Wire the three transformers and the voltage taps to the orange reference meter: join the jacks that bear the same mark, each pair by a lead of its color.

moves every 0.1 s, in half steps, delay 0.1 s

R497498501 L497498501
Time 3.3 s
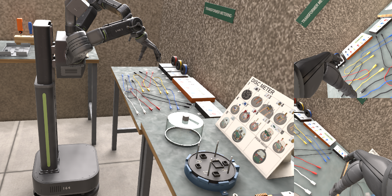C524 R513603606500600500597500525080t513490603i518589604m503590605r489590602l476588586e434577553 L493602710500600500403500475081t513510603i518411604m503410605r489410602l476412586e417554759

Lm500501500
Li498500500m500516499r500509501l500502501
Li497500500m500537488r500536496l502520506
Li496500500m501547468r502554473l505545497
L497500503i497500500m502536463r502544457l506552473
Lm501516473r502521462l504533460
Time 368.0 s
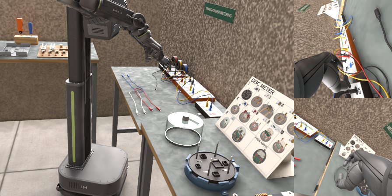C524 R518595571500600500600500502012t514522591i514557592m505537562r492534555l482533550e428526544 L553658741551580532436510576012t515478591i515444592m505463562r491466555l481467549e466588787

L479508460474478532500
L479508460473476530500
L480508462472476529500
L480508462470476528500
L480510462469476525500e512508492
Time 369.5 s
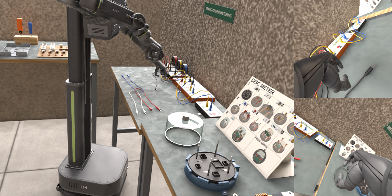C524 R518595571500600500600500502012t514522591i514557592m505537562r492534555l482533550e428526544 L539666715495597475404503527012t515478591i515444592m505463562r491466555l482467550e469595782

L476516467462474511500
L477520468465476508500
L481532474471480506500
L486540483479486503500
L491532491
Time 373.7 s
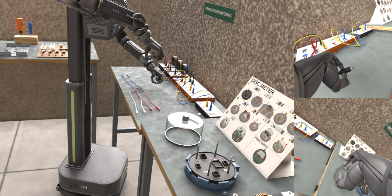C524 R518595571500600500600500502012t514522591i514557592m505537562r492534555l482533550e428526544 L533673701497585447400500505003t514472590i516452592m505462555r492465549l482466544e457610771

L530476516524518496500m500500499
L538470522529524494500t501492497i501508496l500499499
L544470524535528492500r500499499
L545470527535528490500t501491497i502508496m500500499
L545472527535528490500t501492497
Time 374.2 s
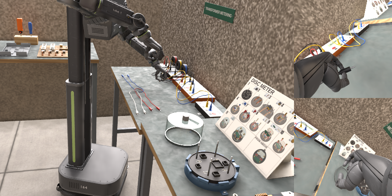C524 R518595571500600500600500502012t514522591i514557592m505537562r492534555l482533550e428526544 L540668705494594466402502521002t515472590i515452592m505462554r492464548l482465543e467605774

L543474526534528489500
L543476526534528487500
L541478525533528484500
L542480528534528483500
L542480528532528482500
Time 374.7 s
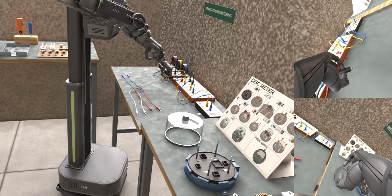C524 R518595571500600500600500502012t514522591i514557592m505537562r492534555l482533550e428526544 L550664711499600492409503541002t515471590i517452592m505462553r492464547l482465543e478600777

L541480525531528479500
L541480525530528478500
L540482527530528477500
L540484527529528476500
L540484527527528475500
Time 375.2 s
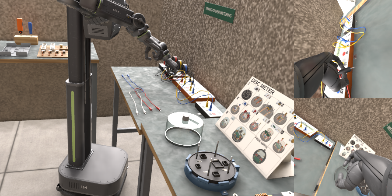C524 R518595571500600500600500502012t514522591i514557592m505537562r492534555l482533550e428526545 L560660718515598514420504560002t515471590i517452592m505462553r492464547l482465543e484596777

L540484527525528474500
L540486529526528472500
L540484529525528470500
L540486529523528469500
L540486529521528468500
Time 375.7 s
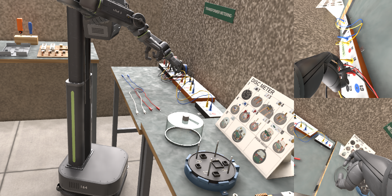C524 R518595571500600500600500502012t514522591i514557592m505537562r492534555l482533550e428526545 L570656724539588526436506577002t515471590i517452592m505462553r492464547l482465543e486594778

L541486532519528467500
L541486532519526467500
L541486532518526466500
L539486531516526465500
L541486532514528465500
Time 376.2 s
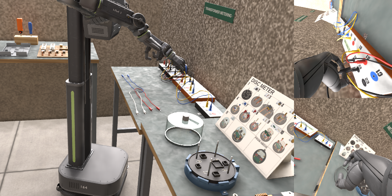C524 R518595571500600500600500502012t514522591i514557592m505537562r492534555l482533550e428526545 L580653730564572527454507589002t515471590i517452592m505462553r492464547l482465543e487592779

L541488532512528464500
L542490534510528463500
L540496533509526465500
L535520529508522468500
L527546523505516474500
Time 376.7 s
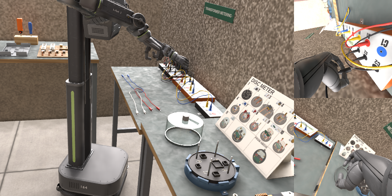C524 R518595571500600500600500502012t514522591i514557592m505537562r492534555l482533550e428526545 L590650737585550517476509597002t515471590i517452592m505462553r492464547l482465543e486596777

L514562513503510484500
L504562506t501491496i500509495
L500544500t501492497i500508496
L498524499
L498508499
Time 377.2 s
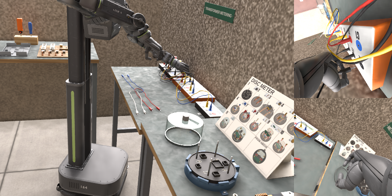C524 R518595571500600500600500502012t514522591i514557592m505537562r492534555l482533550e428526545 L593662739590541512483509598002t514471590i516452592m505462553r492464547l482465543e487606767

Lt501492496
hold
hold
L500506500
L500514500
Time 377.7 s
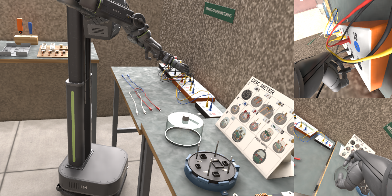C524 R518595571500600500600500502012t514522591i514557592m505537562r492534555l482533550e428526545 L593662739590542512482509598001t514471590i517452592m505462553r492464547l482465543e487606766

L500516500
L499514502
L499510502
L497508501
L498508499
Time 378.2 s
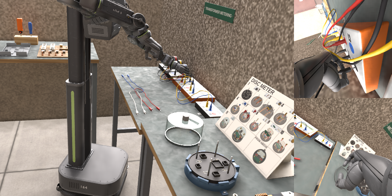C524 R518595571500600500600500502012t514522591i514557592m505537562r492534555l482533550e428526545 L593665739590542512483509598001t514471590i517452592m505462553r492464547l482465543e488608764

L497506501
L498504504494500499500t501491496i500510495
L497502507488500501500
Lt502490495i502511494
Lt503488494i503513492
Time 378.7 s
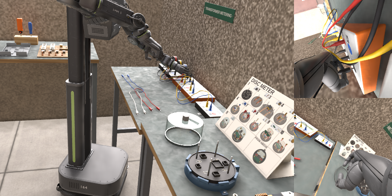C524 R518595570500600500600500502012t514522591i514557592m505537562r492534555l482533550e428526545 L593666739590542511483513598001t514471590i515452592m505462553r492464547l482465543e489608762

L497500501498500499500t503486493i503514491
Lt503485492i503515490
L497500501t503483491i504516489
Lt503480488i504519486
L499502502t505473480i506525477
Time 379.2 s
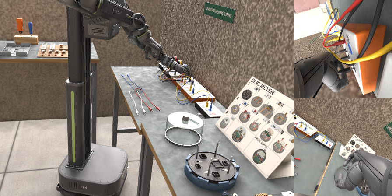C524 R518595571500600500600500502012t514522591i514557592m505537562r492534555l482533550e428526544 L593666740590542510483514597000t514471590i515453592m505462553r492464547l482465543e489608762

Lt505474481i506524478
L498506504499500502500t505478485i505521483r500500499l500500499
L498510504497500503500t506476483i506523481
L498514504489500504500t506474480i506525478
L498520504484500506500t507473478i507526476
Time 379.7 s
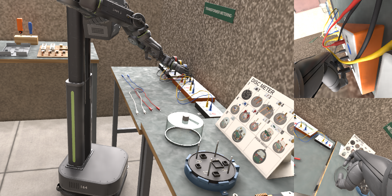C524 R518595570500600500600500502012t514522591i514557592m505537562r492534555l482533550e428526545 L593667740590543509482515597000t513469590i515452592m505462553r492464547l482465542e490608762

L500522504479500508500
L498524504478500510500
L498524504483500508500t508474479
L498524504
L498520504497500503500
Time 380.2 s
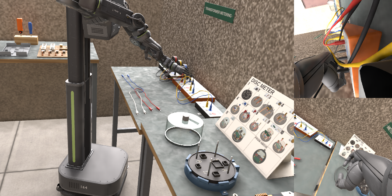C524 R518595570501600500600499502012t514522591i514557592m505537562r492534555l482533550e428526544 L593670740587549503481527594000t509468589i515451591m505462553r492464547l482465542e494609758

L498512504500500500500
L497504501512500497500t510476482
L498496499523500493500
L498494499521500492500
hold
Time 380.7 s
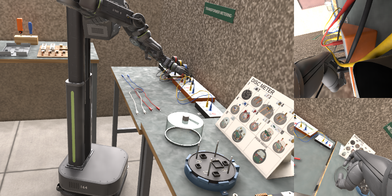C524 R518595570500600500600500502012t514522591i514557592m505537562r492534555l482533550e428527544 L593670740588546506482521596000t510467588i515451591m505462553r492464546l482465542e493609758

hold
hold
L496498500
Lt508477483i507526479
Lt507480487i506524483m500499499
L497496501t506484490i504520487r499499499
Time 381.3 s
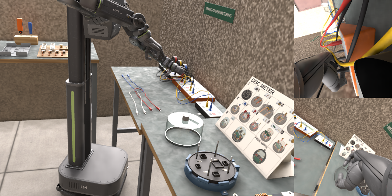C524 R518595571500600500600500502012t514522591i514557592m505537562r492534555l482533550e428526545 L593670740589545508482519597000t511468588i515451591m505462553r492464546l482465542e491609759

L497494501t505488494i503517491m500499498l500499499
L497492501t504492497i502512494m500499498r500499498
L497492501t503497499i501507497r500499498l500499499
L499492502t502498500i499505498m500501501r500500501l500501501
Lm500502503r500501503l501502502
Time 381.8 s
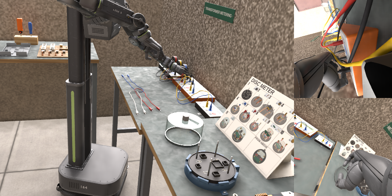C524 R518595571500600500600500502012t514522591i514557592m505537562r492534555l482533550e428526545 L593669740589545508482519597001t513470590i518452593m505461550r492463545l481464541e491609760

Lm500502505r500502504l501502503
Ll501501503
hold
hold
L485492500t500498499i501504497m500500502r500500502l500500501
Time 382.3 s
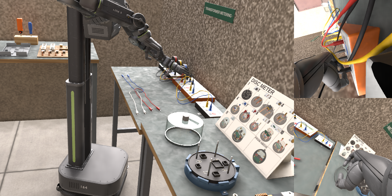C524 R518595571500600500600500502012t514522591i514557592m505537562r492534555l482533550e428526545 L593669740589545508482519597001t514471591i515452593m505463555r492465549l482466545e491609761

L470486497t500502499i500498498r500501502l500500501
L452464498t499507500i499492498m500502504r500502503
L437442493501502503500t500508501i499491499m500502504r500502503l501502503
L421432475499502511500t500507501i499490500m500500505
L410440452499504522500t500503500r500500502
